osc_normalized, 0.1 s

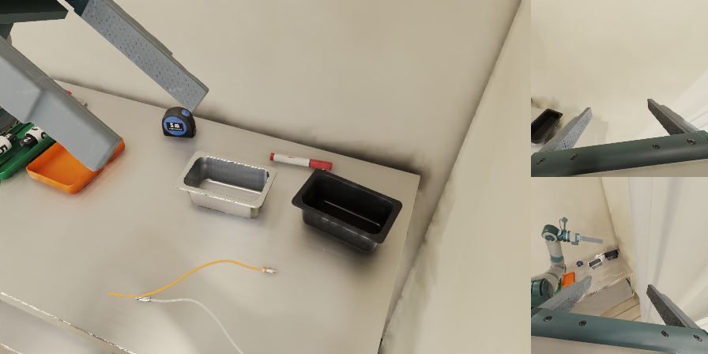R 376 57 598, 20 76 -62, 83 -46 -31, 128. L 391 516 468, 85 -9 -52, 14 -92 38, 128. Camera 563 323 650, -28 64 -71, 92 39 -2

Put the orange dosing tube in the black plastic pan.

[-0.002, 0.001, 0.037, 0.000, 0.000, 0.000, -1.00, -0.001, 0.001, 0.035, 0.000, 0.000, 0.000, -1.00]
